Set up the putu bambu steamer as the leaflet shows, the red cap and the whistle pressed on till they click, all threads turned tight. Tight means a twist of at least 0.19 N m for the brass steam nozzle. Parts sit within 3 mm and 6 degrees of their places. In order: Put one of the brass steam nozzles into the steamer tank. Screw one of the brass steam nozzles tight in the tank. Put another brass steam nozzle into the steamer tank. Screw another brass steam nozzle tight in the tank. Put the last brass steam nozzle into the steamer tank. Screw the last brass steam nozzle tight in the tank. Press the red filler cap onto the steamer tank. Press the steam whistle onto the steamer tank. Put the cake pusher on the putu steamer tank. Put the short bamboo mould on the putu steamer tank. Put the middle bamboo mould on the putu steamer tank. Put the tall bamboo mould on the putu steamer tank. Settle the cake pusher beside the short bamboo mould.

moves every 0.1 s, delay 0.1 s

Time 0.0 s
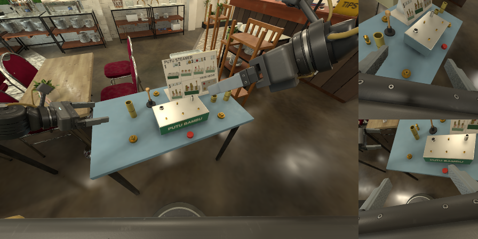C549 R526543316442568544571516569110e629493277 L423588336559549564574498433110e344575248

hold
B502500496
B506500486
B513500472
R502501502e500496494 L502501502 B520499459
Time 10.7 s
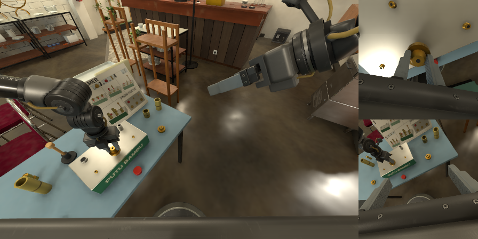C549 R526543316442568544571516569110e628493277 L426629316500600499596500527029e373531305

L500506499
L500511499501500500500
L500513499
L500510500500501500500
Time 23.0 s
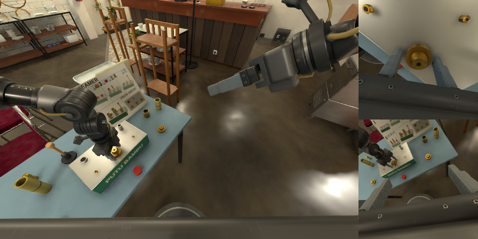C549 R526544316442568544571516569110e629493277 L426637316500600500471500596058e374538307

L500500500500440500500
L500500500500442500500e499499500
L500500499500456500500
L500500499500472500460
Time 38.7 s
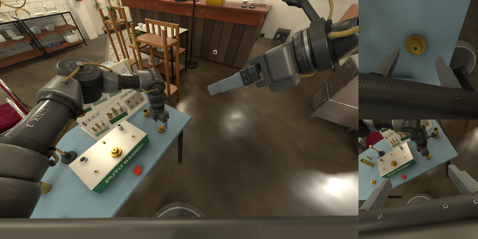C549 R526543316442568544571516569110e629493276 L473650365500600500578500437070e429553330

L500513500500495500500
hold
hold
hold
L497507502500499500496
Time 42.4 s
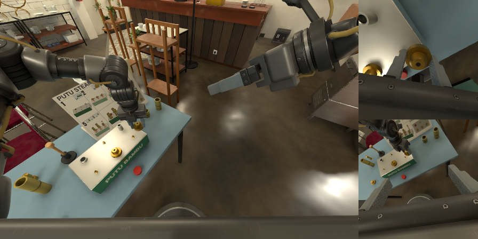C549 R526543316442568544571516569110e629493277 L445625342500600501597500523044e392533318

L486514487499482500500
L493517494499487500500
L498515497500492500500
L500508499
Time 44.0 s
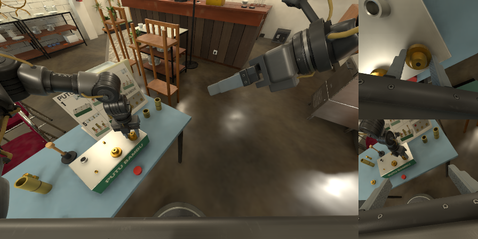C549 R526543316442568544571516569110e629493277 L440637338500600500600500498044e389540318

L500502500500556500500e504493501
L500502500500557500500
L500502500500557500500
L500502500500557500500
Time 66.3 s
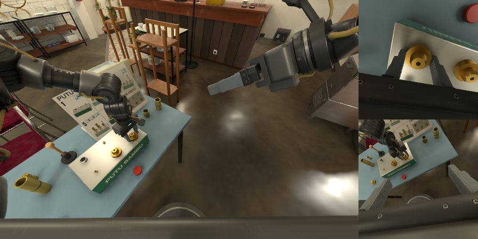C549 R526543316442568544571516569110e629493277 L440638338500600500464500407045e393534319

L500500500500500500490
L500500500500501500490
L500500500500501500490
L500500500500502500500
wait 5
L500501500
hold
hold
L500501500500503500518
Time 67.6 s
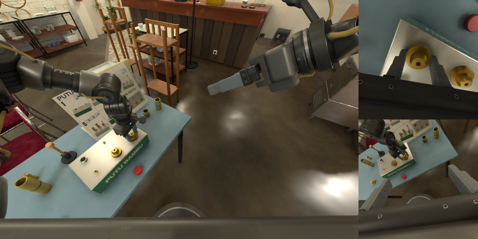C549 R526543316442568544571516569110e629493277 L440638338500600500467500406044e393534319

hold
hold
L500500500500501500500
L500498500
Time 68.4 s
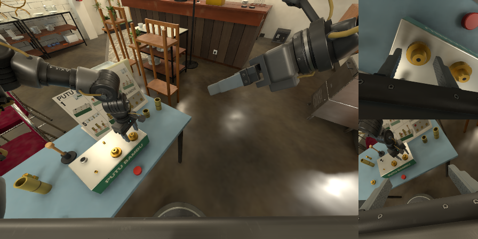C549 R526543316442568544571516569110e629493276 L440631338500600500465500406062e392530317

L500466499
L500473499
L500485500
hold
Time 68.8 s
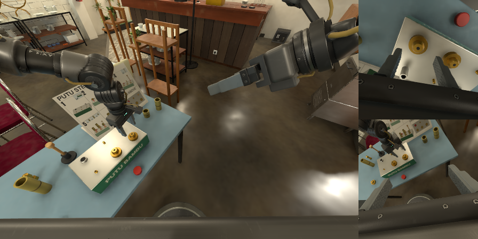C549 R526543316442568544571516569110e629493277 L440620338500600500465500406062e391522315

hold
L500500500
hold
B500500504
B498500514
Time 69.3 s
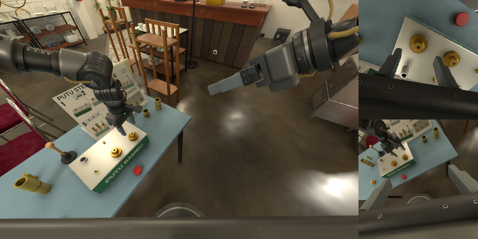C549 R526543316442568544571516569110e628493277 L440620338500600500465500406062e391522314

B496500528
B495500541
R497499499 L497500499 B494500553
B493500563
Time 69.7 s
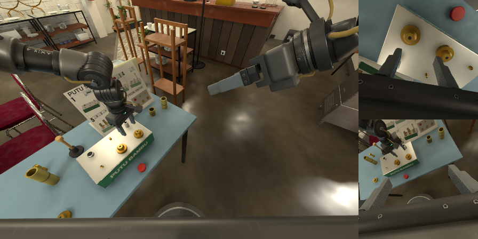C549 R526543316442568544571516569110e627493279 L440620338500600500465500406062e389522312

B492499571
R499500500 B491499575
B491499576
B491499575
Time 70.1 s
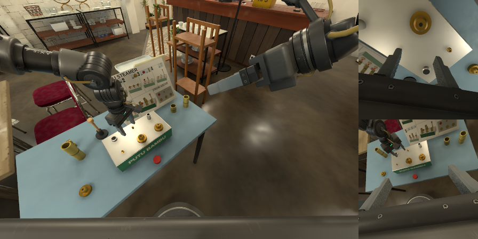C549 R526543316442568544571516569110e627493280 L440620338500600500465500406062e388522310

L500500499 B491499571
B492499566
B493500557
B495500545
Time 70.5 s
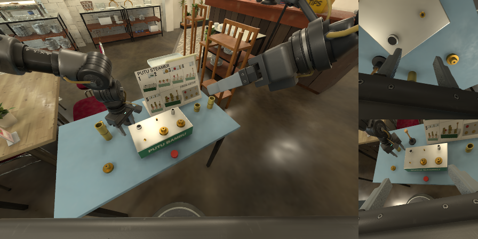C549 R526543316442568544571516569110e627493279 L440620338500600500465500406062e389522312

B496500533
R502500500 L502499500 B498500520
L502499501
R503500499 L502499501
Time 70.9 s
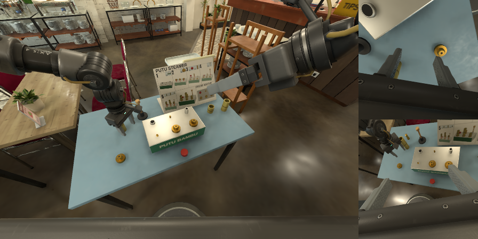C549 R526543316442568544571516569110e629493277 L440620338500600500465500406062e391522315

R502500500
hold
hold
hold
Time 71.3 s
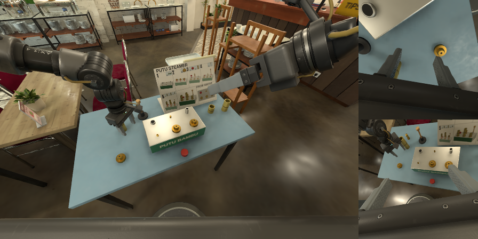C549 R526543316442568544571516569110e628493277 L440620338500600500465500406062e391522314

hold
hold
L497503496500496500508
L492506491500492500500
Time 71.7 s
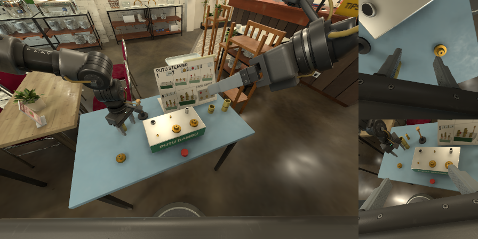C549 R526543316442568544571516569110e628493277 L440620338500600500466500406062e391522314

L486512485500487500500
L482515481500484500500
L481518479500482500500
L482519480500481500500
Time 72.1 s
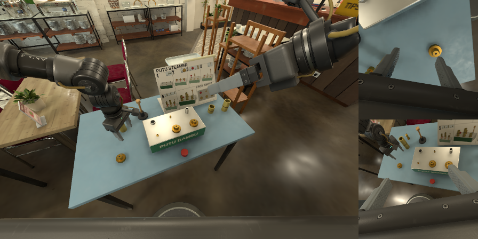C549 R526543316442568544571516569110e629493277 L435625332500600500483500402070e384526312

L484519482500480500500
L485520483500480500500
L486519485500481500500
L487520486500481500500
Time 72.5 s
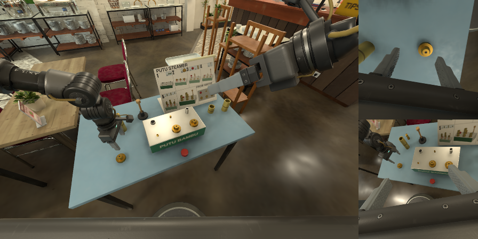C549 R526543316442568544571516569110e629493277 L428633325500600500509500400070e378533309

L489520488500480500500e486523494
L491520489500480500500e489525495
L493520492500481500500e491522496
L494520493500481500500e495516498
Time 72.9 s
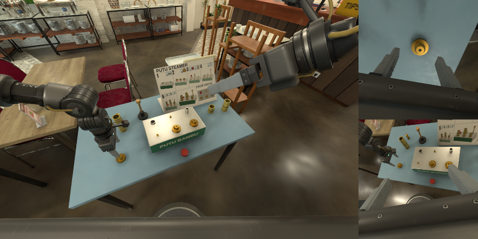C549 R526543316442568544571516569110e629493277 L424640320500600500535500406070e373541307

L496520495500481500500
L497519496500482500500
L498519498500486500500
L499517499500490500500
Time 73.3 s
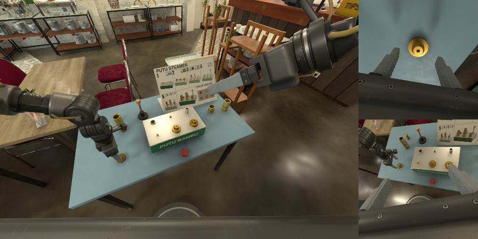C549 R526543316442568544571516569110e629493277 L423648319500600500557500418070e372547307

L500511500
L500505500
hold
hold
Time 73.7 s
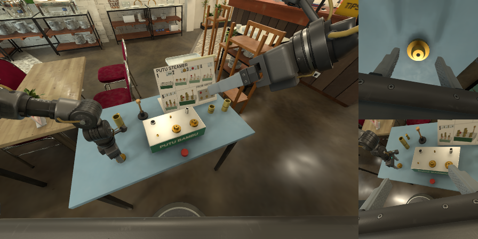C549 R526543316442568544571516569110e629493277 L423652319500600500562500421070e373549307

hold
L500508500500500500496
L500517500
L500522500
L500520500
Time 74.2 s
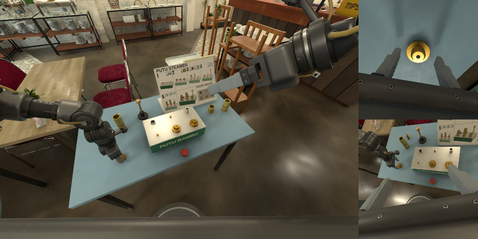C549 R526543316442568544571516569110e629493277 L423657319500600500562500421066e373553308

L500512499
hold
hold
L500500500
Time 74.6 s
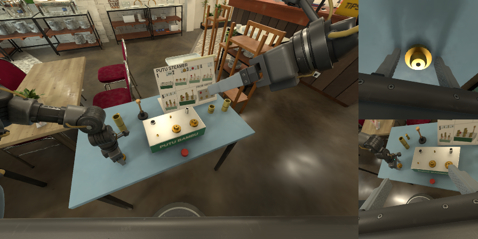C549 R526543316442568544571516569110e629493277 L423660318500600500562500421066e374556308

hold
L500500500501500500460
L500500500501500500460
L500500500500500500460
hold
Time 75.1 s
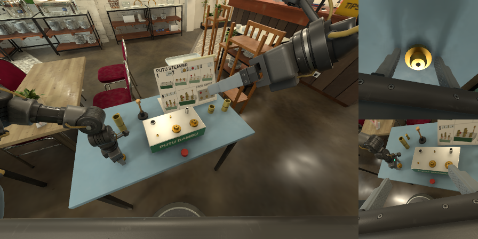C549 R526543316442568544571516569110e629493277 L423660319500600501562501421066e374556308

hold
L500500500500500500460
L500500500500500500490
L500500500500500500490
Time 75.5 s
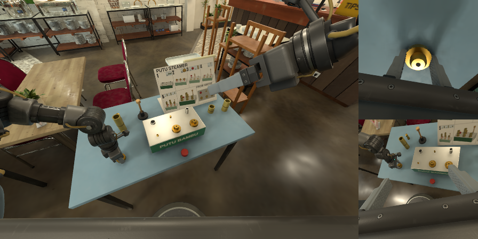C549 R526543316442568544571516569110e629493277 L422660319500600500562500421044e374556308

L501495500500498500490
L501486500500495500500
L504475501500490500500
L507468503500485500500e504477503
L515465506500481500500e511474508
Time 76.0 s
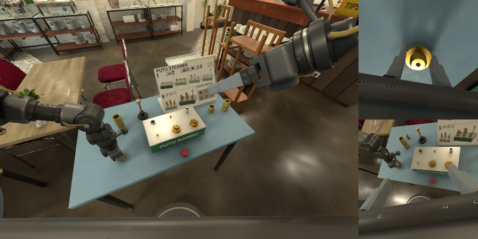C549 R526543316442568544571516569110e629493277 L423654319500600500569500427044e374550308

L522465510500479500500e517473512
L531466513500478500500
L537467517500478500500
L544469520500479500500
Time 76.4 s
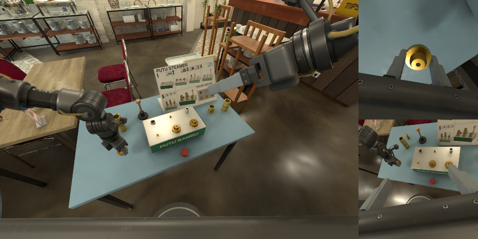C549 R526543316442568544571516569110e629493277 L433641323500600500586500449044e382541314

L548472521500480500500
L551475522500480500500
L553478523500481500500
L551482522500481500500e548488516
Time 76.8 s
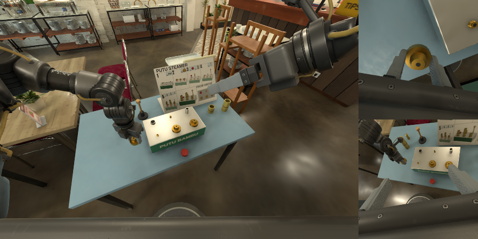C549 R526543316442568544571516569110e629493277 L451630331500600500597500475044e400535322

L546488519500480500500e544493513
L536496516501479500500e536500510
L527503512501479500500e526506508
L516511507500482499500e516510505
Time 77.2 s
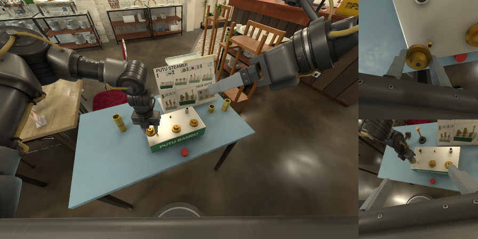C549 R526543316442568544571516569110e628493277 L469627339499600500600501505044e414534327

L508515504500486499500e508514504
L502514501500492500500e503513503
L501507500e502505501
L500502499501499500500
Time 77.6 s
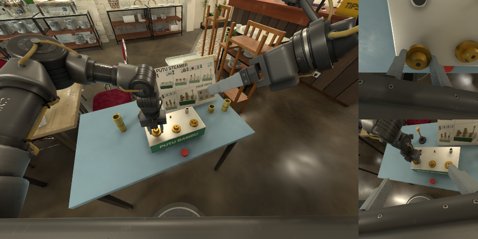C549 R526544316442568544571516569110e629494277 L471632340500600500598500518044e417539328

hold
L500498500
hold
hold
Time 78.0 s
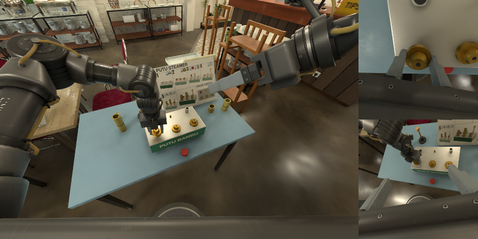C549 R526542316442568544571516569110e629493276 L471631340500600501598500519044e417537328

L499506500499500500500
L500511500
L500513500
L500510500500501500500
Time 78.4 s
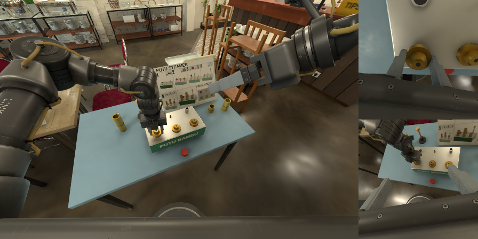C549 R526542316442568544571516569110e629493276 L471634340500600500598500519044e418540328

L500506500500508500500
L500502500500518500500
L500502500500536500500
L500502500500551500500
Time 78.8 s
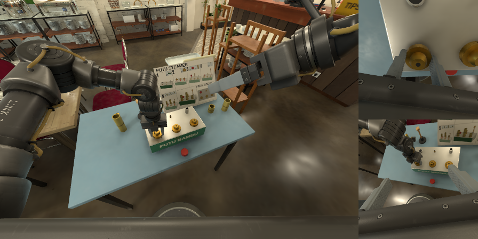C549 R526542316442568544571516569110e629493277 L471636341500600500600500504044e418540328

L500502500500560500500e505490500
L499502500500562500500
L499502500500563500500
L500502500500562500500e506488499
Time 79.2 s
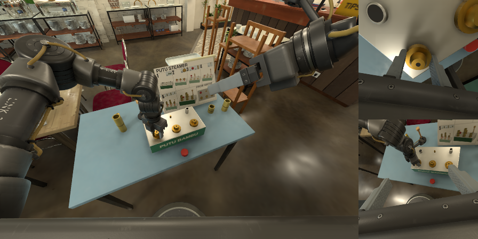C549 R526543316442568544571516569110e628493277 L471637340500600500573500432044e420537328

L500502500500563500500
L500502500500563500500
L500501500500562500500
L500501500500562500500
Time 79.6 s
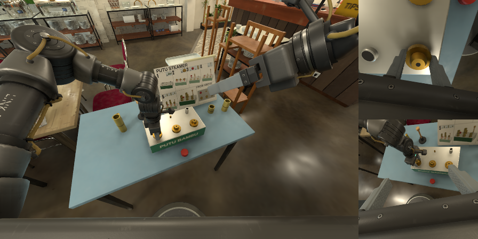C549 R526543316442568544571516569110e629493277 L471637340500600500499500400044e422532328

L500501500500562500500e509488498
L500501500500563500500
L500501500500562500500
L500501500500558500500
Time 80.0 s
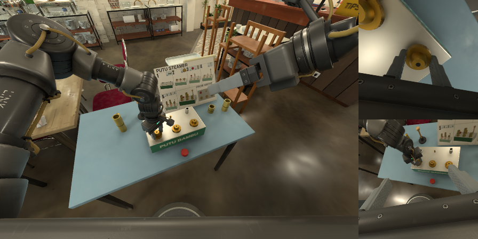C549 R526543316442568544571516569110e629493277 L471637340500600500425500433044e425527327

L499501500500539500500
hold
L499501500500504500500
hold
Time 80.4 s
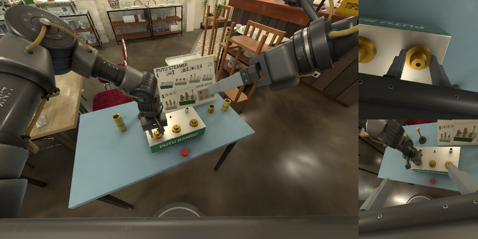C549 R526543316442568544571516569110e628493277 L471637340500600500404500473044e426526327

hold
hold
L500500500500500500500
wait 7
L500501500500491500514
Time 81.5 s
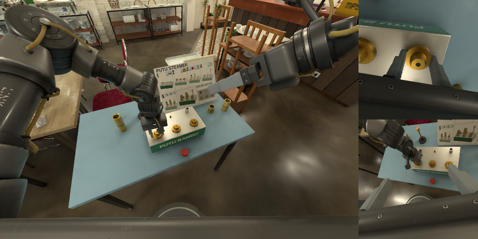C549 R526543316442568544571516569110e629493277 L471637340500600500404500473044e426526326

L499501500500480500500
L499501500500464500500
L499501500500451500500
L500500500500443500500
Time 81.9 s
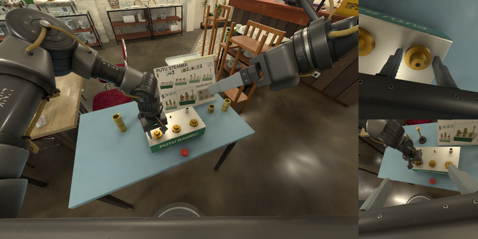C549 R526543316442568544571516569110e629493277 L471637340500600500418500443058e424528327

L500500500500440500500
L500500500500440500500e495508501
L500500500500440500500
L500500500500441500500
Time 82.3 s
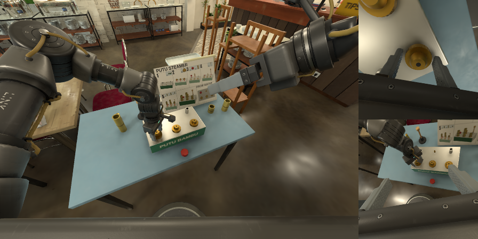C549 R526543316442568544571516569110e629493276 L471637340500600500493500400058e422532327

L501500500500440500500
L500500500500439500500
L500500499500440500500
L499500500500440500500
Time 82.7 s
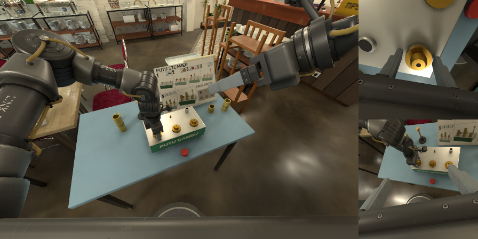C549 R526543316442568544571516569110e629493276 L471637340500600500559500419058e419537328

L500500500500440500500e497510501
L500500500500440500500
L500500499500440500500
L500501499500440500500
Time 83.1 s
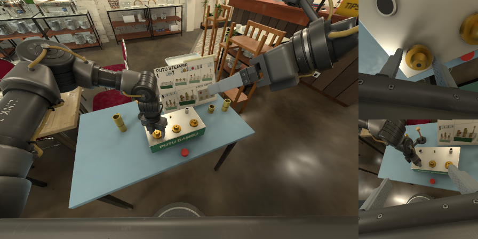C549 R526543316442568544571516569110e629493277 L471637340500600500599500487058e417542328

L500500500500440500500e500505500
L500500500500441501500e504496500
L500499500500440500500
L501499500500440500500e500501500
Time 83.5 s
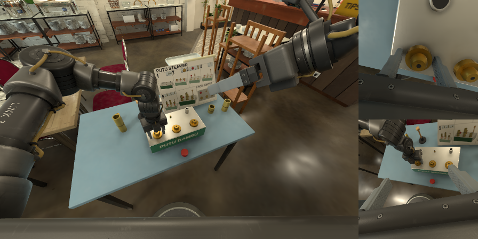C549 R526543316442568544571516569110e629493276 L471636340500600500572500570058e417542328

L500500500500440500500e501496500
L500500500500441500500
L499500500500440500500
L500500499500440500500e500500500
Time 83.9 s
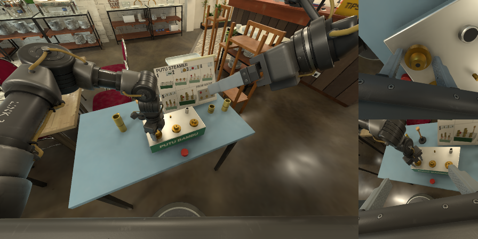C549 R526543316442568544571516569110e629493276 L471637340500600500510500600058e417543328

L500500500500440500500e502496500
L500500500500440500500
L500500500500442500500e500499500
L500500500500455500500e502495500
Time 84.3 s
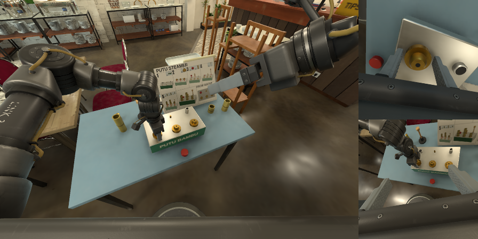C549 R526543316442568544571516569110e628493277 L471637340500600500435500576058e417543328

L500499500500473500460
L500500499500494500460
L500500500500513500460
L499500500500535500460
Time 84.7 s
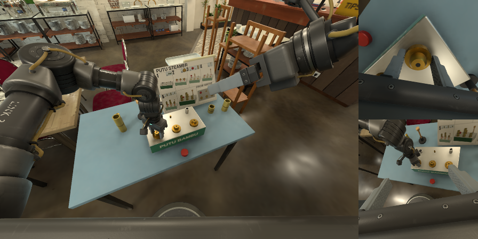C549 R526543316442568544571516569110e628493277 L471637340500600500416500554044e418542328

L499500500500551500490e503489499
L499500500500560500490
L500500500500562500490
L500500500500562500500
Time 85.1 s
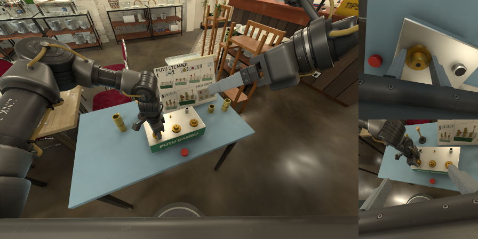C549 R526543316442568544571516569110e628493276 L471636340500600500468500595044e419537328

L500500500500562500500e507487499
L500499500500562500500
L499499500500562500500
L499499500500562500500
